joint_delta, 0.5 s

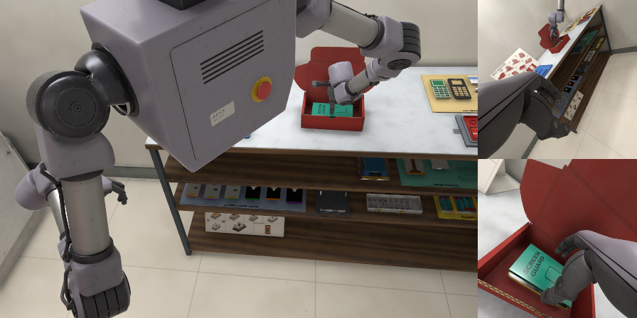R joints -47 51 81 -11 -25 105, 189 -656 74, 0 0 -100, 59 -81 0, 80, tips 16 0 124, 25 94 125, 5 95 126, -12 42 58, -28 39 52. L joints -22 20 129 59 -89 -66, 267 200 173, 1 -11 -99, -11 99 -11, 50, tips 15 -15 124, 23 -79 125, 5 -79 125, -11 -40 66, -27 -38 59. Torso joints 673. Base. Camera -497 321 987, 56 -42 -71, -67 -74 -9

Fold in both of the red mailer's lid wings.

R526497679568311416501t500499500i500501500m500500500r500498508l500498507 L500500500499500500501t500500500i500500500m500500500r500499500l500500500 B500500500
